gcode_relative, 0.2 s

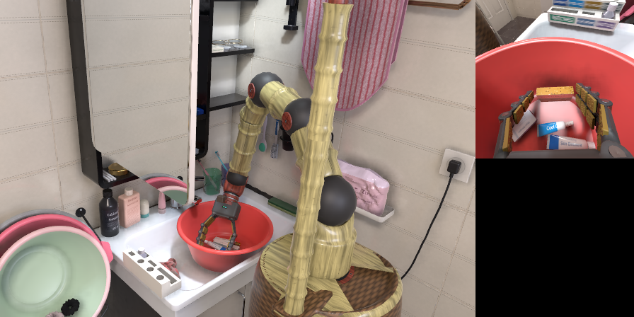R 477 -34 64, -26 64 -73, 93 38 0, 94. Camera -426 836 971, 63 -67 -40, -71 -70 6

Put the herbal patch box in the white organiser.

G91 G1 X-1.5 Y3.5 Z-5.1
